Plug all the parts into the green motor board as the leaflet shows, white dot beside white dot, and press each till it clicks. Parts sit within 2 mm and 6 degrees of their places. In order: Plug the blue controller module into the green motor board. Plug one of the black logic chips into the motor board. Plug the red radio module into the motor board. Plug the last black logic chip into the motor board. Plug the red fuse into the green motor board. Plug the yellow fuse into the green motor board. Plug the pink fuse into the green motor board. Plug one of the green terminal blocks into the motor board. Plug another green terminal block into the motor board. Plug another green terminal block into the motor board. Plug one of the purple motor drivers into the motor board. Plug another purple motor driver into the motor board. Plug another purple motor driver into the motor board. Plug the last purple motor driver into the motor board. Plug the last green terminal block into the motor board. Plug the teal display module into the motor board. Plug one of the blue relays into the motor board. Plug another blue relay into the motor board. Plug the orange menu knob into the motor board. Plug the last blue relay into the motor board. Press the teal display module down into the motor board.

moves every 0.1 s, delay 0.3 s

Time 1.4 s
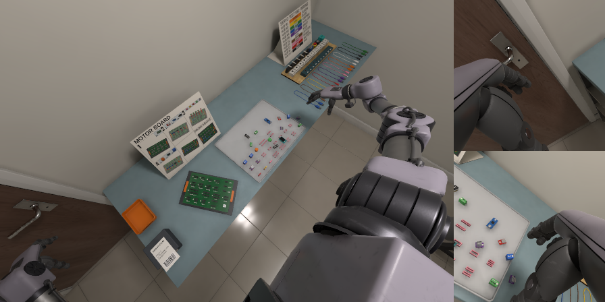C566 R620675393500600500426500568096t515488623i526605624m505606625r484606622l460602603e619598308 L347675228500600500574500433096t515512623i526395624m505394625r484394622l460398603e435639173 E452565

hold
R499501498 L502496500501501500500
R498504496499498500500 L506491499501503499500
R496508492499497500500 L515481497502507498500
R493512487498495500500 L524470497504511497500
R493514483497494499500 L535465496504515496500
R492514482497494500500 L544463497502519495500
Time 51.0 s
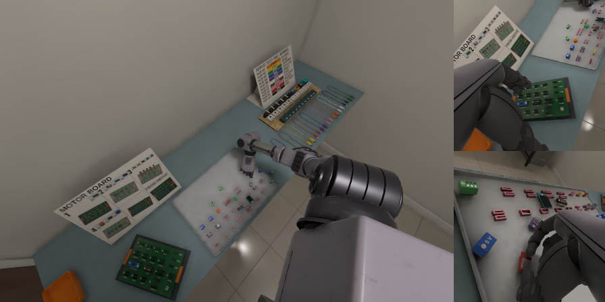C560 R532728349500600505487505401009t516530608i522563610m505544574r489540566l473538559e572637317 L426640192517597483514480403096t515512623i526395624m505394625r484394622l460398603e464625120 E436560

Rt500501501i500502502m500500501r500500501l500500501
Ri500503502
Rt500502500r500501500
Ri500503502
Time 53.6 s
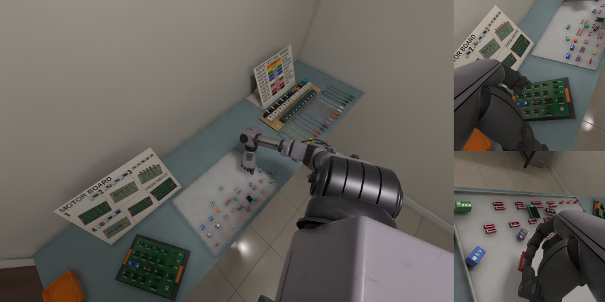C560 R532717349500600505487505401002t516534609i522558609m505544567r488541559l473539554e581630321 L426640192518597483514480403096t515512623i526395624m505394625r484394622l460398603e464625120 E436560

B490499533
B487499541
Rt502514493i499487492m500500498l500501499 B485498547
B484498554
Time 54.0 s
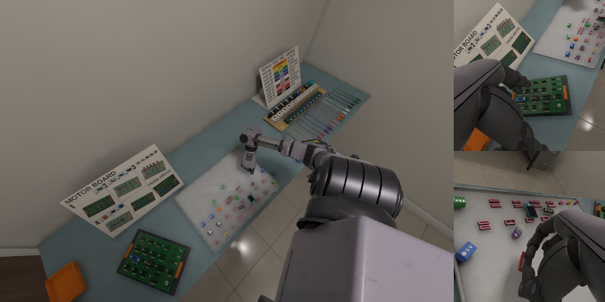C560 R535719349500600505486505401003t515534609i522558610m505545564r488542557l472540552e584633321 L428642193517597483513480403096t515512623i526395624m505394625r484394622l460398603e464628120 E436560

B482497561
B480497568
B478497571
B476497577
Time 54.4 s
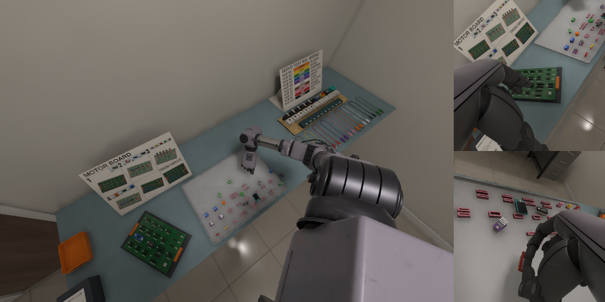C559 R534718350500600505489505401002t515534609i522558610m505545563r488542556l472540551e585631322 L431641190518597483516480403096t515512623i526395624m505394625r484394622l460398603e467626121 E436560

B476497580
B476496581
B475496584
B474496585
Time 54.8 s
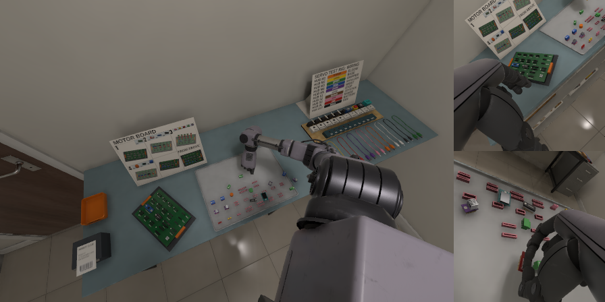C561 R531719344500600505491505401002t515534609i522558610m505545562r488542556l472540551e583633318 L431642184518597484517480404096t515512623i526395624m505394625r484394622l460398603e467627115 E436560

B474496585
B474496584
B476497581
B477497578
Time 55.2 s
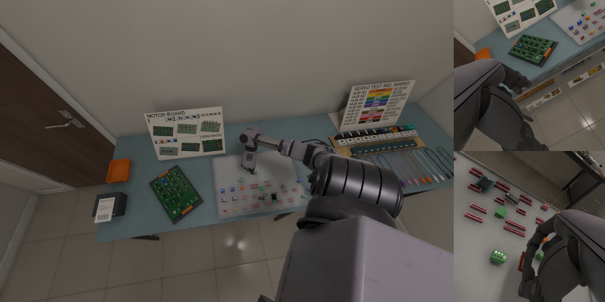C560 R533715344500600505487505401002t515534609i522558610m505545562r488542556l472540551e582629316 L427638187518597483514481403096t515512623i526395624m505394625r484394622l460398603e465623115 E436560

B478497573
B479497569
B480497565
B482498559
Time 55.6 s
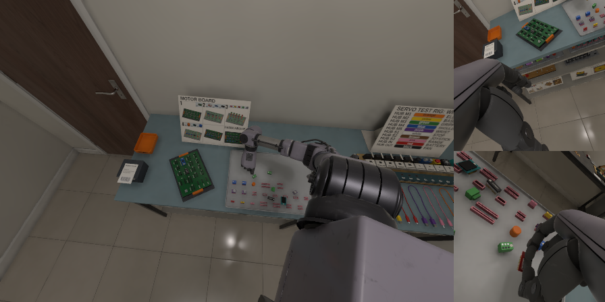C560 R531718349500600505490505401002t515534609i522558610m505545562r488542556l472540551e583632322 L430641189518597484517481403096t515512623i526395624m505394625r484394622l460398603e466626120 E436560

B484498551
B487498543
B489499537
B492499528
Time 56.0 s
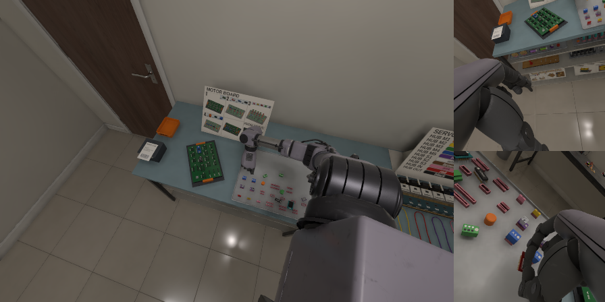C560 R534721349500600505489505401002t515534609i522558610m505545562r488542556l472540551e585634322 L431644190518597483516481403096t515512623i526395624m505394625r484394622l460398603e468629120 E436560

B494500520
B497500511
hold
hold
